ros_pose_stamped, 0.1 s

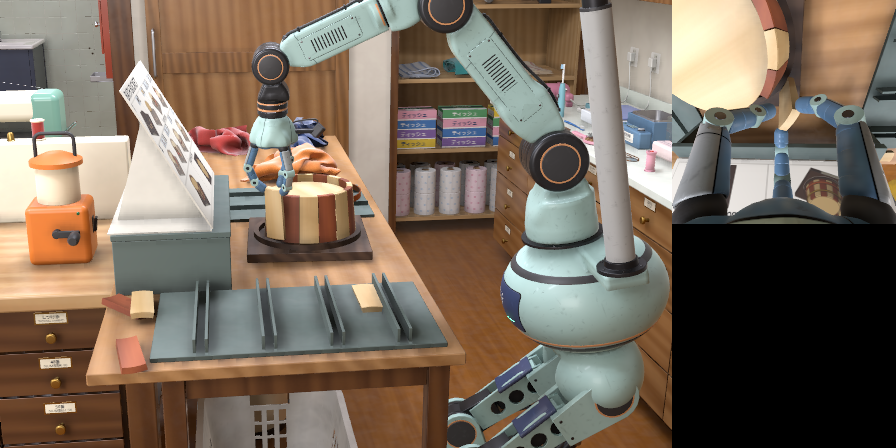R 519 -33 158, -1 -8 -100, 50 86 -7, 31, tips 0 -19 143, 24 10 145, -24 10 145. Base. Camera 464 1737 633, -4 -95 -30, -100 4 0
pose: {position: {x: 0.5186, y: -0.0330, z: 0.1584}, orientation: {x: 0.257, y: 0.966, z: -0.039, w: 0.003}}
gripper: {position: 0.0311}
thumb: {thumb_x: 0.0000, thumb_y: -0.0191, thumb_z: 0.1430}
index: {index_x: 0.0240, index_y: 0.0095, index_z: 0.1451}
middle: {middle_x: -0.0240, middle_y: 0.0096, middle_z: 0.1451}
base: {forward: 0.0000, left: 0.0000, turn_left: 0.000}

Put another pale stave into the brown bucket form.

pose: {position: {x: 0.5251, y: -0.0562, z: 0.1584}, orientation: {x: 0.353, y: 0.935, z: -0.017, w: 0.007}}
gripper: {position: 0.0161}
thumb: {thumb_x: 0.0000, thumb_y: -0.0192, thumb_z: 0.1426}
index: {index_x: 0.0129, index_y: 0.0074, index_z: 0.1413}
middle: {middle_x: -0.0129, middle_y: 0.0076, middle_z: 0.1414}
base: {forward: -0.0001, left: 0.0002, turn_left: 0.000}
